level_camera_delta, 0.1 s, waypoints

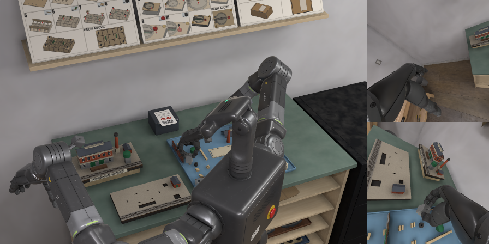R 41 1351 1563, 0 100 1, -98 0 19, 20, tips 15 30 124, 23 65 125, 6 64 125, -9 40 58, -20 38 54. L -373 952 932, 0 100 0, 83 0 -56, 96, tips 15 12 123, 21 -106 124, 4 -106 125, -13 -107 122, -28 -104 102. Base. Camera 1454, 1 60 80, 100 -1 0

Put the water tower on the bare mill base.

R469490389500452500486t500511497i499496499m500494498r500500500l501500500 L500500500500500500500 B500500500
